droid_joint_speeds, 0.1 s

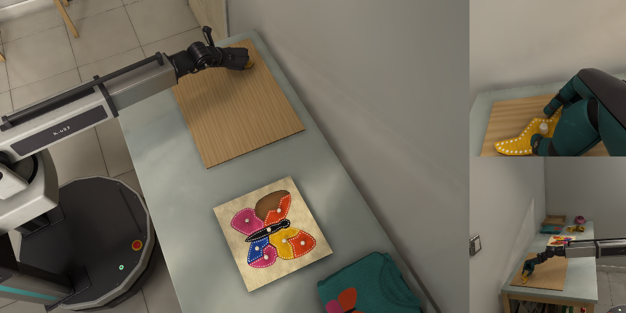R joints -1 86 185 7 -34 46, 886 63 43, 37 53 -77, 82 -57 1, 15, tips 15 24 122, 15 71 123, 7 37 86, -8 31 78, -18 32 70. Torso joints 527. Camera 423 -742 1037, 21 41 -89, 86 -52 -3

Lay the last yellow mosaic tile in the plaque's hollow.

[0.00, -0.06, 0.002, 0.01, 0.06, -0.01, 0.96, 0.000, 0.032, 0.000, 0.000, 0.000, 0.000, 0.000, 0.000, 0.000, 0.000, 0.000, 0.000, 0.000, 0.000, 0.000, 0.000]
